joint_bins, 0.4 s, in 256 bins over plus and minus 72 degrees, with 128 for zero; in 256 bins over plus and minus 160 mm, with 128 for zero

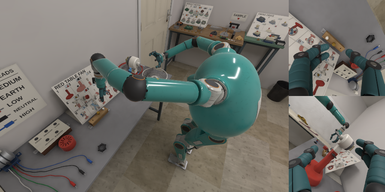R joints 74 68 -80 83 26 71 89, 501 -130 223, -1 96 28, 64 -21 74, 90, tips 0 -54 146, 12 53 147, -12 53 147. L joints 117 75 -99 78 -77 82 157, 580 383 213, 5 10 -99, -67 74 4, 38, tips 0 29 145, 12 -26 146, -12 -26 146. Torso joints 433. Base. Camera 88 746 796, 34 -61 -71, -86 -51 2

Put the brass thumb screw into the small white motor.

128 128 128 128 128 128 128 182 128 128 128 128 128 128 128 128 128 112 114 129 92 138 123 126 76 128 131 129 128 124 129 128 125 129 128 128 128 128
